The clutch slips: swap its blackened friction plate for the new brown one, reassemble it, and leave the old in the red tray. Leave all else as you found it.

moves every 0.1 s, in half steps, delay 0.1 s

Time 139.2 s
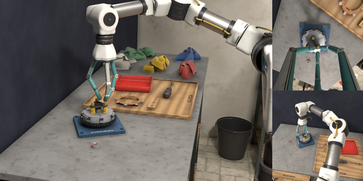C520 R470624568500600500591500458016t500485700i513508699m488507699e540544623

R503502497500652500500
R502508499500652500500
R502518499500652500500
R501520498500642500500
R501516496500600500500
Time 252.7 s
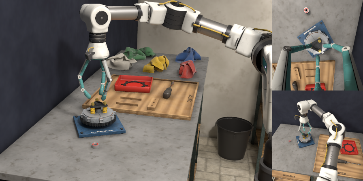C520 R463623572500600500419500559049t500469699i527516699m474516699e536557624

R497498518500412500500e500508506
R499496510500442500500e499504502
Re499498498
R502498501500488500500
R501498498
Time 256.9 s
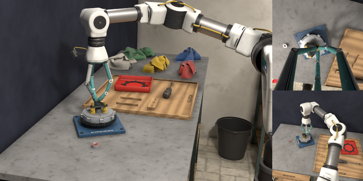C520 R462628576500600500578500563005t500491699i508503699m493505699e537554624

R502498499500652500500e502488494
R502498499500652500500
R503498497500650500500i483494494m514489494
R503498497500650500500
R503498497500650500500
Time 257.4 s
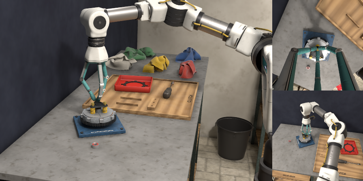C520 R462628576500600500595500468005t500491699i508503699m492504699e538551624

R503498497500652500500
R503498497500652500500
R502498499500652500500
R503498497500652500500e501480484
R501498498500652500500
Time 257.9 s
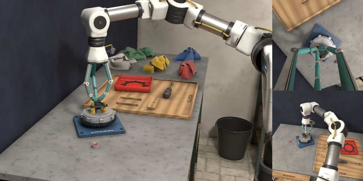C520 R462628576500600500512500401005t500491699i507504699m492504700e538548622

R503498497500644500500m516491493
R502498499500614500500
R502498499500580500500
R501498498500554500500
R503498497500542500500
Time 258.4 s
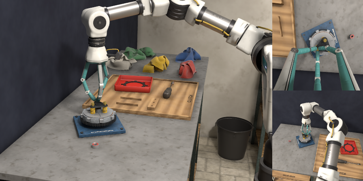C520 R462628576500600500432500427005t500491699i507504699m492504700e539544620

R503498497500540500500
R502498499500540500500e498494491
R504500495501538498500e506464466
R503498497500532500500e509448455
R502498499500520500500
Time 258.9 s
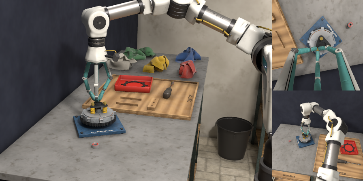C520 R462628576500600500413500450005t500492699i507505699m492505700e540538616

hold
R502498499
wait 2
R502494499t500505498i492496497m508495497
R503490497500492500500t500499500i500500501m501500500
R503484497500450500500i501500500m499500500e490530520
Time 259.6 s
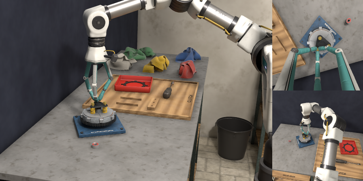C520 R462628576500600500410500456006t500491699i508505700m491505700e541536615

R501480496500404500500t500499500i501501500m499500500e488542528
R501486498500370500500t500498500i502501499m499501499e485552531
R500492500500358500500t500497500i503502500m498502500e488550528
R502496499502352501500i503502500
R501496498501352502500t500498501m499501500
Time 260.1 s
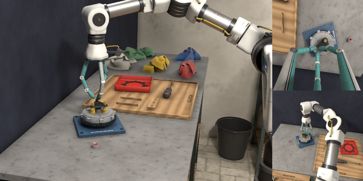C520 R462626575500600499466500406012t500488699i511507700m488507700e539544621

R501498498500352500500
R501498496500352500500i501500500
R503498497500352500500t500499500
R502498499500352500500
R502498499500352500500
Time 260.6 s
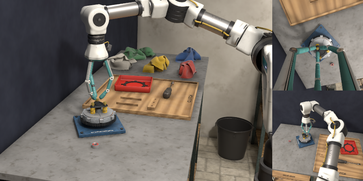C520 R462626576500600500569500427016t500486700i512508700m488507700e538549623

R501498498500352500500
R501498496500352500500e496512499
R503498497499352502500
R503496497499352502500
R503498497499352502500
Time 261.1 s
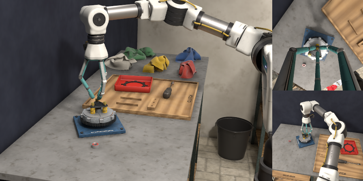C520 R462626576500600500596500528016t500485700i513507700m488507700e538552624

R501498498502350501500
R502498499502350501500
R503498497500352500500
R501498498500352500500
R502498499500352500500
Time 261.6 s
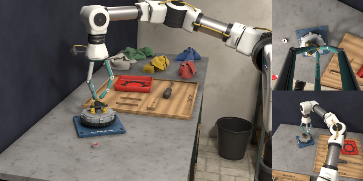C520 R462626576500600500518500598016t500485700i513507700m488507700e537555625

R502498499500352500500
R503496497500352500500e498512501
R501498498500352500500
R501498498500352500500
R501498496500352500500
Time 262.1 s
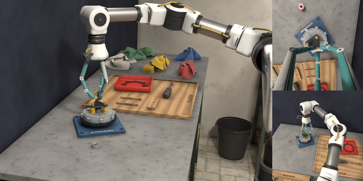C520 R462626576500600500421500561016t500485700i513508700m488507700e536558625

R503506497500352500500
R502514499500360500500e498514501
R502512499500400500500e499508502
Re500502500
R503498497500482500500
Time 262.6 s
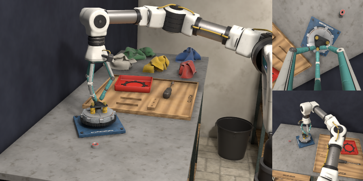C520 R462628576500600500404500470016t500485700i512508700m488507700e536559626

hold
hold
hold
R501500496t500503500i497498500m503498500
R501502496t500505500i495497500m505497500
Rt500505500m505497500
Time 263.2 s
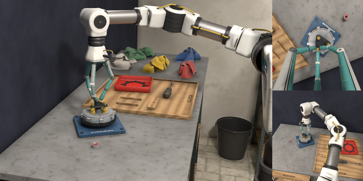C520 R462628576500600500406500467012t500487700i511506700m489506700e536559625

R502502499502508501500t500505500i495497500m501499500
R502500499502550501500t500502499i498499499m503498498
R502500499502596501500t500506497i493495496m509495496
R501500498500632500500t500510496i487492494m515491494
R502498499500644500500t500509497i488494495m512492495
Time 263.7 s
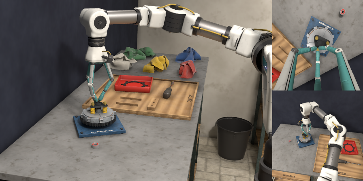C520 R462628576500600500400500500006t500491699i508504699m492506699e536559625

R502498499500648500500t500509497i486494495m512491495
R503498497500648500500t500511496i484493494m513490494
R503498497500648500500t500512496i483492493m515489493
R502498499500648500500e501490496
R502498499500648500500t500511496
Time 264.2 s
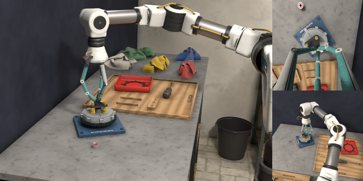C520 R462628576500600500454500589005t500492699i508504699m493505699e536558625

R502498499502648501500i483493494
R502498499502648501500
R503498497502650501500
R503498497500650500500
R503498497500648500500e502488494
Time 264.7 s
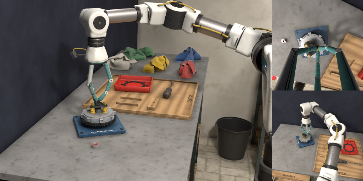C520 R462628576500600500567500574005t500491699i508504699m493505699e537555624

R503498497500648500500
R503496497500648500500
R503496497500648500500
R503498497500648500500
R503498497500648500500i483494493m514490494
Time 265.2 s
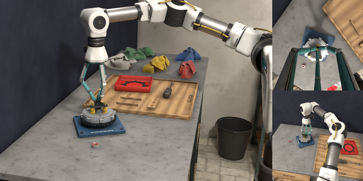C520 R462628576500600500599500485005t500491699i508504699m492505699e538552624

R503498497502648501500e501484490
R503496497500648500500
R503496497500650500500
R501498496500650500500
R501498496500648500500i485492493m516491493
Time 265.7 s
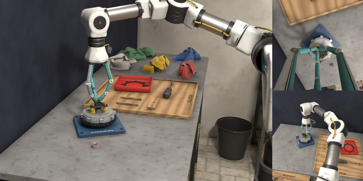C520 R462628576500600500532500405005t500491699i507505699m491504700e538548622

R501496496500648500500
R501496498500642500500e500484485
R502496499500614500500
R502496499500580500500
R502496499500554500500t500510496i487493494m514493494
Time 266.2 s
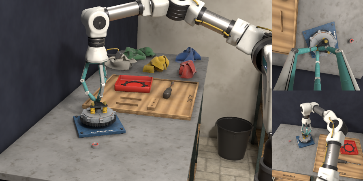C520 R462628575500600500434500425005t500491699i507505699m491504700e539544620

R502496499500542500500t500508498i489495496m512494496
R502496499500540500500t500508497
R503498497500540500500e499492489
R504498495500538500500i489494495m512493495e506462466
R501498496500530500500e508452457
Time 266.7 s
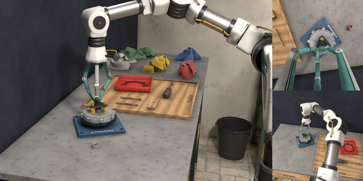C520 R462628576500600500416500446005t500491699i507505699m491505700e540541618

R501496498
hold
hold
hold
hold
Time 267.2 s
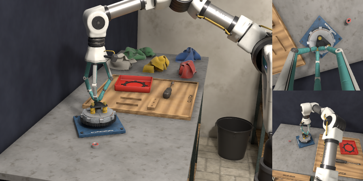C520 R462628576500600499411500455005t500491699i507505699m492505700e541536614

R502494499t500507498i490495496m511494496
R503490497502492501500t500503499i495498498m505497498
R503484497502452501500t500499500i501500500m499500500e491532523
R503480497500404500500i501500500e489542530
R502486499500370500500t500498500i502501500m499501500e487554538
R499494502500356500500t500497500i503502500m498502500e485554529
R501496498500354500500t500497500i503502500m497502500
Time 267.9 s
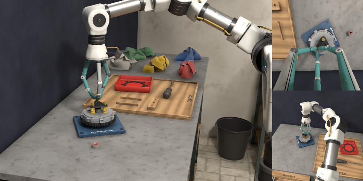C520 R462626575500600500457500410010t500488699i509506699m489506700e540542620

R502498499500352500500t500498500i503501500
R501498496500352500500
R503498497502352501500t500499500
R503498497502352501500
R502498499500352500500
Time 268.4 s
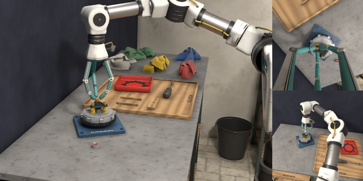C520 R462626576500600500560500420015t500486699i512507699m487507700e538548622

R502498499500352500500e495514503
R501498498500352500500
R501496496500352500500
R504498495500352500500
R502498499500352500500
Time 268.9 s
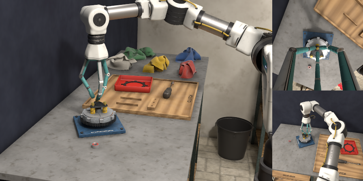C520 R462626576501600500600499507016t500486699i512507699m487507700e537551623

R502498499499352502500
R501496498499352502500
R501498496500352500500
R501498496500352500500
R503498497500350500500e496508499
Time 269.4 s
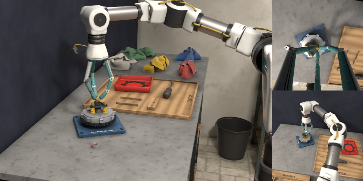C520 R462626576500600500529500596016t500486699i512507699m487507700e537555624

R502498499500350500500
R502498499500352500500
R501496498500352500500
R502498499500352500500
R502498499500352500500
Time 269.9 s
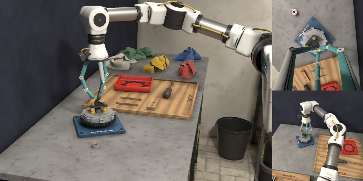C520 R462626576500600500436500577016t500486699i512507699m487507700e536557625

R502500499500352500500
R501504496500352500500
R503512497500360500500
R501510496500400500500
hold
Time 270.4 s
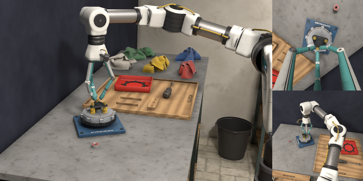C520 R462627576500600500402500480016t500486699i512507699m487507700e536560626

hold
R503498497500496500500
hold
hold
R502500499t500502500i498499500m504498499
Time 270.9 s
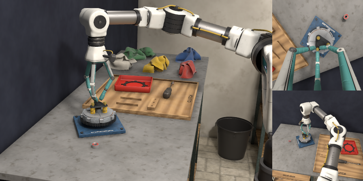C520 R462628576500600500406500467016t500486699i512507699m487507700e536561626

Rt500504500i496498500m505497499
Rm505497500
R501500498502508501500t500504500i496498500m500501500
R501500496502550501500t500504500i500501500e501496496
R503500497500596500500t500499500i499500500m503498499
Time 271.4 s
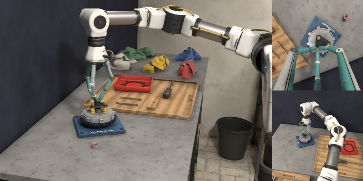C520 R462628576500600500405500469008t500490699i509505699m490506700e536560625

R502498499500632500500t500504498i493497497m509494497
R501498498500644500500t500509496i487493495m514491495
R501498496500648500500t500512495i483491493m516490493e501492496
R503496497500648500500t500511496i483493493
R503496497500648500500i483495494m514489494
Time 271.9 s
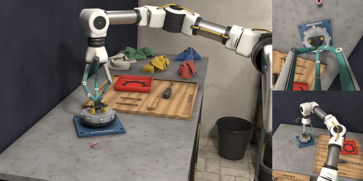C520 R462629576500600500421500561005t500492698i509502699m494506699e536558625

R502496499500648500500m512487494
R501496498502648501500i482496494
R502496499502648501500e502486494
R502496499502648501500i482497494m511487494
R502496499500648500500
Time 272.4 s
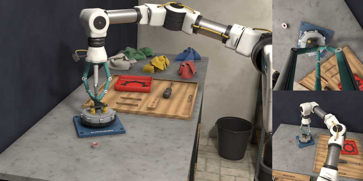C520 R462628576500600500518500598005t500491698i509502699m494506699e537555624

R502498499500648500500i481498493
R502496499500650500500
R503496497502650501500
R503496497502648501500e502486492
R503496497500648500500i484495493m513488493
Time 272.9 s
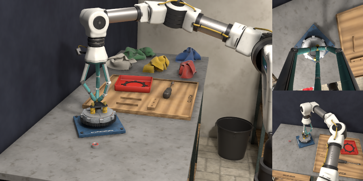C520 R462628576500600500596500528005t500491698i507504699m492505699e537553624

R503496497500648500500
R503496497500648500500t501509497i487495495m511490494
R503496497500648500500t501510497i486494495m513489494
R503496497500648500500t501511496i486494494m514489493
R502498499500650500500t501509497i488495495m511490495e503484490
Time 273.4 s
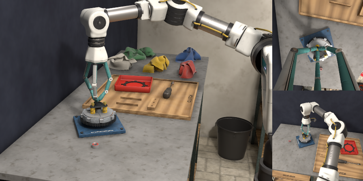C520 R462628576500600500569500428005t500491699i507504699m492504699e538550623

R503496497500650500500t501510496i486494494m513489494
R502496499502648501500t501511496m514489493
R502496499500648500500i486493494
R501496498500642500500
R502496499500614500500
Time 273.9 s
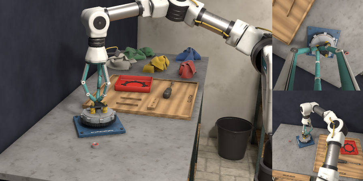C520 R462629576500600500467500406005t500491699i507504699m492505699e539545621

R502496499500578500500
R502496499500554500500t501509497i488494495m511490494
R502496499500542500500t501507498i491495497m509491496
R502496499500540500500t501507498
R503496497500540500500t501507498i490495496e500486485
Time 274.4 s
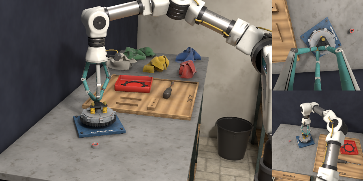C520 R462628576500600500423500437005t500491699i508504699m492505699e539544620

R504498495500540500500e507456462
R503496497500530500500e509448455
R502496499500518500500t501508497i489494495m511491494
Rt501510497i488493495m513490494
hold
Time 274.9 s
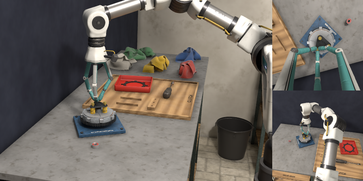C520 R462628576500600500410500456005t500491699i508504699m492504699e541536614

Rt501507497i491495496m510492495
Rt501507497
Rt501507497
Rt500505498i494496497m506495497
R503492497t500501500i498499500m501499500
R503488497502484501500t500499500i501500500m499500500e494512505
R503484497502442501500t500499500i501501500m499500500e489536524
R503486497500396500500t500498500i502501500m499501500e485546529
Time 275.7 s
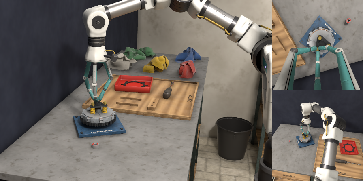C520 R462627575500600500413500451008t500490699i509504699m491505700e541537616

R502492499500366500500t500497500i503502500m497502500e486556535
R500494500500356500500e485552525
R502496499500352500500t500498501i502502500
R501496498500352500500
R502498499500352500500
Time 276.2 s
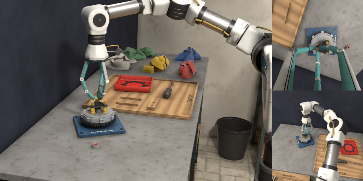C520 R462626576500600499503499400015t500486700i512507699m488507700e539546622

R503498497502352501500
R501498498502352501500
R501498496500352500500e494516500
R501498496500352500500
R502498499500352500500
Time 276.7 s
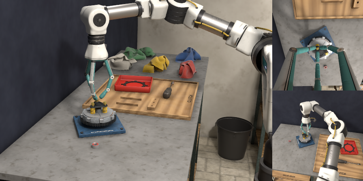C520 R462626576501600500585500448016t500486700i513507699m488507700e538550623

R503496497499352502500
R503498497500352500500
R503498497500350500500
R501498498500350500500
R502498499500352500500e499514504
